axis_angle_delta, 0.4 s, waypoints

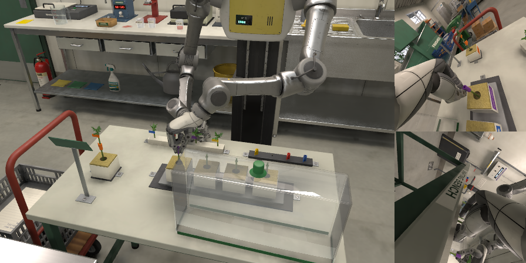R 450 -172 36, 97 17 -14, -17 98 5, 10, tips 17 32 122, 18 69 124, 7 47 81, -11 44 72. L 663 -172 141, 10 -7 -99, -41 91 -10, 0, tips 17 -43 134, 18 -57 136, 7 -48 68, -11 -47 60. Base. Camera 1500 142 776, -81 -24 -54, -27 96 -3

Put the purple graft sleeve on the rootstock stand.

right position: 0.0 0.0 0.0; rotation: -0.99 -0.13 0.10 0.1; gripper: 0.7; thumb: 0.0 0.3 0.0; index: 0.0 -0.3 0.0; middle: 0.0 0.0 0.0; ring: 0.0 -0.1 -0.1
left position: 0.0 0.0 0.0; thumb: 0.2 -0.5 -0.2; index: 0.0 0.5 -0.2; middle: 0.0 0.0 0.0; ring: 0.0 0.1 0.0
base: 0.0 0.0 0.0
